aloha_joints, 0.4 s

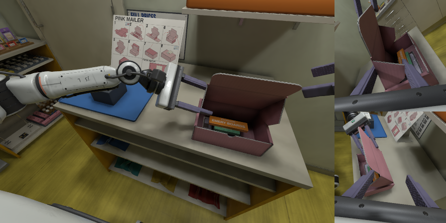R joints 89 70 -62 101 -65 72 -31, 510 -237 1045, 40 63 -67, 89 -45 10, 90. L joints 78 48 -83 107 -66 28 107, 506 -17 934, 25 -89 -38, -82 1 -57, 67. Torso joints 248. Base. Head 16 45. Camera 148 22 1219, 68 20 -71, 28 -96 0
[1.367, 0.839, -1.443, 1.875, -1.153, 0.482, 1.872, 0.52, 1.555, 1.223, -1.077, 1.770, -1.135, 1.265, -0.541, 0.70, 0.248, 0.000, 0.000, 0.000, 0.281, 0.787]

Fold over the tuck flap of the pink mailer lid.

[1.362, 0.839, -1.438, 1.871, -1.148, 0.489, 1.859, 0.48, 1.595, 0.940, -1.071, 1.352, -0.953, 1.539, -1.037, 0.70, 0.248, 0.000, 0.000, 0.000, 0.278, 0.786]
